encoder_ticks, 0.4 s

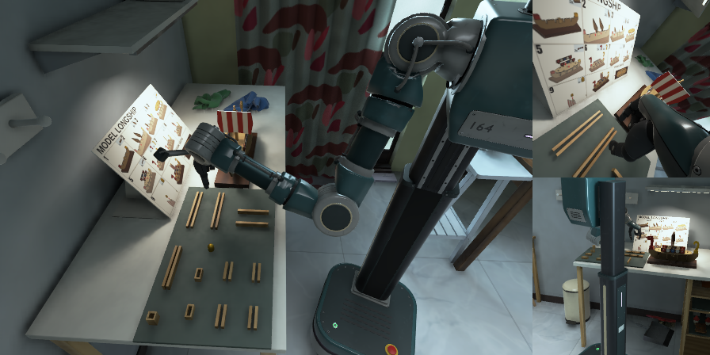R joints 26 6 77 102 -56 -87 48, 170 -609 146, -1 -1 -100, -76 -65 2, 26, tips 15 18 124, 15 75 126, 7 44 74, -10 41 66, -21 39 59. Torso joints 796. Base. Camera 653 -196 695, -68 -30 -67, -41 91 1
2348,2119,2926,3209,1413,1057,2597,26,15,18,124,15,75,126,7,44,74,-10,41,66,-21,39,59,796,0,0,2048

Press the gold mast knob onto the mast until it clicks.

2332,2023,2833,3172,1406,1086,2700,25,15,18,124,15,75,126,7,44,74,-10,41,65,-21,39,59,796,0,0,2048
